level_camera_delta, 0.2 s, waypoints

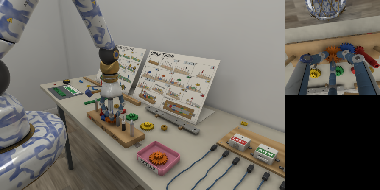R -123 358 676, 0 100 0, -7 0 100, 26, tips 0 -20 147, 18 11 146, -18 11 147. Base. Camera 415, 0 37 93, 100 -1 0

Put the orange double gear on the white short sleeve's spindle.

R500500500500500500504t500499500i502501500m498501500 B500500500
